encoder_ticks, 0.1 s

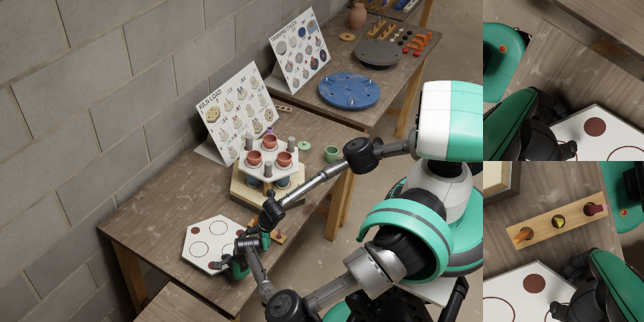R joints 59 -1 -93 57 51 -56 -142, 514 116 33, 70 42 -58, -50 -29 -82, 27, tips 15 26 124, 23 68 126, 6 67 125, -10 40 66, -22 39 59. L joints 44 48 -72 89 51 -55 -155, 512 222 34, 77 -27 -58, 55 -20 81, 27, tips 15 -26 124, 24 -68 126, 7 -68 125, -10 -40 66, -21 -39 60. Torso joints 347. Base. Camera -33 894 1322, 42 -59 -68, -82 -57 -1
2721,2033,990,2693,2633,1407,431,27,15,26,124,23,68,126,6,67,125,-10,40,66,-22,39,59,2546,2599,1229,3061,2626,1428,282,27,15,-26,124,24,-68,126,7,-68,125,-10,-40,66,-21,-39,60,347,0,0,2048

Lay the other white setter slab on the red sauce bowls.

2719,2025,990,2675,2631,1416,428,31,15,26,124,23,68,126,6,76,128,-10,40,65,-21,40,58,2548,2593,1230,3050,2628,1430,279,29,15,-26,124,24,-68,125,7,-72,127,-10,-40,66,-21,-39,60,346,0,0,2048
